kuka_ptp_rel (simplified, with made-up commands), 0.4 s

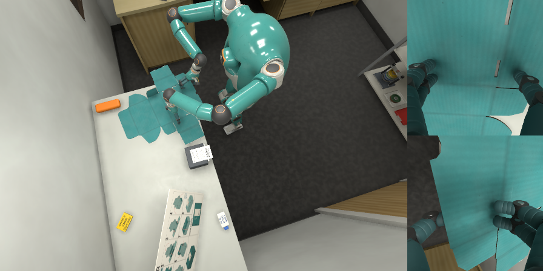R joints 85 45 -88 129 44 -84 104, 401 -69 -5, 47 3 -88, 88 7 47, 46, tips 0 -32 130, 12 31 131, -12 31 131. L joints 96 41 -87 79 92 -74 -28, 546 95 19, 6 -1 -100, -7 100 -1, 112, tips 0 66 146, 12 -64 147, -12 -64 147. Torso joints 469. Base. Camera 552 620 1145, -10 -27 -96, -92 39 -1

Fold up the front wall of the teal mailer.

R: PTP_REL {A1 3.60, A2 2.14, A3 4.71, A4 -1.57, A5 11.08, A6 0.59, A7 -5.11}
L: PTP_REL {A1 -0.01, A2 0.03, A3 -0.01, A4 0.07, A5 -0.01, A6 0.02, A7 0.04}
L: GRIP(97.8)
L: SET_index({index_x 0.0, index_y -0.6, index_z -0.9})
